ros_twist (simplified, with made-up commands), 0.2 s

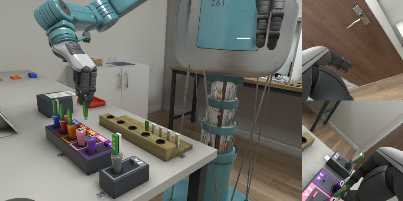R 522 -275 154, 0 1 -100, 41 91 1, 1, tips 15 36 124, 16 59 126, 7 45 63. L 464 92 310, 0 0 -100, -100 0 0, 96, tips 15 12 123, 21 -106 124, 4 -106 125. Base. Camera 947 70 313, -89 -36 -28, -39 92 4

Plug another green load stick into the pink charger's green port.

right_twist: {linear: {x: 0.060, y: -0.020, z: -0.025}, angular: {x: 0.03, y: -0.03, z: -0.02}}
right_gripper: {position: 0.000}
right_thumb: {thumb_x: 0.000, thumb_y: 0.000, thumb_z: 0.000}
right_index: {index_x: 0.000, index_y: 0.000, index_z: 0.000}
right_middle: {middle_x: 0.000, middle_y: 0.000, middle_z: 0.000}
left_twist: {linear: {x: 0.000, y: 0.000, z: 0.000}, angular: {x: 0.00, y: 0.00, z: 0.00}}
left_gripper: {position: 0.096}
left_thumb: {thumb_x: 0.000, thumb_y: 0.000, thumb_z: 0.000}
left_index: {index_x: 0.000, index_y: 0.000, index_z: 0.000}
left_middle: {middle_x: 0.000, middle_y: 0.000, middle_z: 0.000}
cmd_vel: {linear: {x: 0.000, y: 0.000}, angular: {z: 0.00}}
